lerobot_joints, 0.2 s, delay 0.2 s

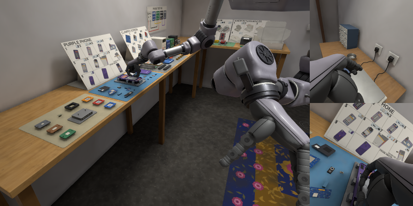R joints -15 28 95 -11 -58 72, 390 -517 51, 8 -3 -100, 58 -81 7, 2, tips 15 34 108, 22 59 110, 5 43 74, -11 40 66, -27 38 59. L joints -9 3 116 -46 -91 126, 386 430 206, 60 28 -75, 47 -88 5, 96, tips 15 12 123, 26 -105 124, 5 -106 125, -16 -106 122, -40 -102 103. Torso joints 781. Base. Camera 609 565 457, -28 -83 -48, -95 32 -1
{"right_j1.pos": -14.7, "right_j2.pos": 28.0, "right_j3.pos": 95.0, "right_j4.pos": -10.8, "right_j5.pos": -58.5, "right_j6.pos": 72.1, "right_grip.pos": 3, "right_thumb_x.pos": 15.3, "right_thumb_y.pos": 33.9, "right_thumb_z.pos": 108.0, "right_index_x.pos": 22.0, "right_index_y.pos": 59.2, "right_index_z.pos": 109.7, "right_middle_x.pos": 5.0, "right_middle_y.pos": 43.4, "right_middle_z.pos": 73.9, "right_ring_x.pos": -11.3, "right_ring_y.pos": 40.0, "right_ring_z.pos": 65.6, "right_little_x.pos": -27.0, "right_little_y.pos": 37.6, "right_little_z.pos": 59.4, "left_j1.pos": -8.8, "left_j2.pos": 3.4, "left_j3.pos": 116.4, "left_j4.pos": -45.7, "left_j5.pos": -91.2, "left_j6.pos": 126.4, "left_grip.pos": 100, "left_thumb_x.pos": 15.0, "left_thumb_y.pos": 12.0, "left_thumb_z.pos": 123.1, "left_index_x.pos": 25.9, "left_index_y.pos": -105.4, "left_index_z.pos": 124.4, "left_middle_x.pos": 5.0, "left_middle_y.pos": -106.2, "left_middle_z.pos": 125.3, "left_ring_x.pos": -16.1, "left_ring_y.pos": -106.4, "left_ring_z.pos": 121.7, "left_little_x.pos": -39.7, "left_little_y.pos": -102.0, "left_little_z.pos": 103.2, "t1.pos": 781.4, "forward.pos": 0.0, "left.pos": 0.0, "turn_left.pos": 0.0}

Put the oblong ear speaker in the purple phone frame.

{"right_j1.pos": -8.5, "right_j2.pos": 28.2, "right_j3.pos": 88.1, "right_j4.pos": -8.6, "right_j5.pos": -49.1, "right_j6.pos": 56.4, "right_grip.pos": 2, "right_thumb_x.pos": 14.9, "right_thumb_y.pos": 33.9, "right_thumb_z.pos": 108.1, "right_index_x.pos": 22.6, "right_index_y.pos": 59.5, "right_index_z.pos": 109.7, "right_middle_x.pos": 5.0, "right_middle_y.pos": 43.2, "right_middle_z.pos": 73.5, "right_ring_x.pos": -11.5, "right_ring_y.pos": 40.5, "right_ring_z.pos": 65.5, "right_little_x.pos": -27.1, "right_little_y.pos": 37.6, "right_little_z.pos": 59.0, "left_j1.pos": -8.7, "left_j2.pos": 3.3, "left_j3.pos": 116.4, "left_j4.pos": -45.7, "left_j5.pos": -91.2, "left_j6.pos": 126.4, "left_grip.pos": 100, "left_thumb_x.pos": 15.0, "left_thumb_y.pos": 11.9, "left_thumb_z.pos": 123.1, "left_index_x.pos": 25.9, "left_index_y.pos": -105.4, "left_index_z.pos": 124.4, "left_middle_x.pos": 5.0, "left_middle_y.pos": -106.2, "left_middle_z.pos": 125.3, "left_ring_x.pos": -16.1, "left_ring_y.pos": -106.4, "left_ring_z.pos": 121.6, "left_little_x.pos": -39.7, "left_little_y.pos": -102.0, "left_little_z.pos": 103.2, "t1.pos": 781.4, "forward.pos": 0.0, "left.pos": -0.2, "turn_left.pos": 0.0}
